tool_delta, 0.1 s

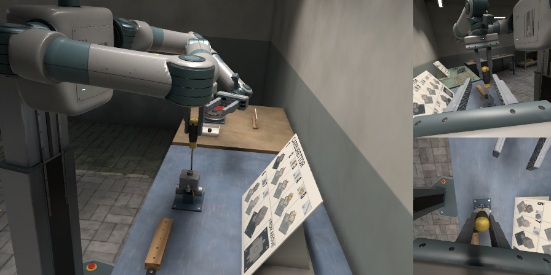R -17 410 1083, 0 100 0, 96 0 -27, 33. L 59 374 1207, -45 3 -89, -89 -1 45, 56. Base. Camera 660, 2 37 93, 100 -6 0

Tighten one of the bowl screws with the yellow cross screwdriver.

R500500502500500511467 L500500500 B500500500
